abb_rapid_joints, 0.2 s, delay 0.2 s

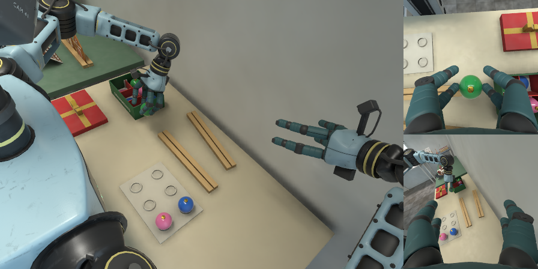R joints 52 49 -19 90 -66 88 -119, 520 -197 355, 14 88 -45, 91 -29 -30, 112, tips 19 -66 131, 19 66 131, -19 66 131, -19 -66 131. L joints 101 53 -113 97 -68 98 126, 390 273 141, -48 3 -88, 7 100 -1, 42, tips 19 29 131, 19 -28 131, -19 -29 131, -19 29 131. Torso joints 699. Base. Camera 103 -323 743, 46 48 -75, 77 -63 7
T_ROB_R: MoveAbsJ [51.7,48.6,-19.4,89.6,-66.2,88.2,-118.5], vmax, fine, tool0;
T_ROB_R: g_MoveTo 111.7;
T_ROB_R: Set_thumb [18.6,-65.9,131.1];
T_ROB_R: Set_index [18.6,65.7,131.2];
T_ROB_R: Set_middle [-18.6,65.7,131.2];
T_ROB_R: Set_ring [-18.6,-65.7,131.2];
T_ROB_L: MoveAbsJ [100.8,53.3,-113.0,96.6,-67.8,98.1,126.0], vmax, fine, tool0;
T_ROB_L: g_MoveTo 41.6;
T_ROB_L: Set_thumb [18.6,29.3,131.4];
T_ROB_L: Set_index [18.6,-28.5,131.1];
T_ROB_L: Set_middle [-18.6,-29.1,131.3];
T_ROB_L: Set_ring [-18.6,29.3,131.0];
Set_torso [698.9];
Set_base [0.0,0.0,0.0];

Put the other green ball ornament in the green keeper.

T_ROB_L: MoveAbsJ [100.6,60.6,-113.0,92.1,-64.9,96.6,134.7], vmax, fine, tool0;
T_ROB_L: g_MoveTo 41.3;
T_ROB_L: Set_index [18.6,-28.4,131.2];
T_ROB_L: Set_middle [-18.6,-22.1,129.3];
T_ROB_L: Set_ring [-18.6,21.4,130.0];
Set_base [-0.2,-0.1,0.0];
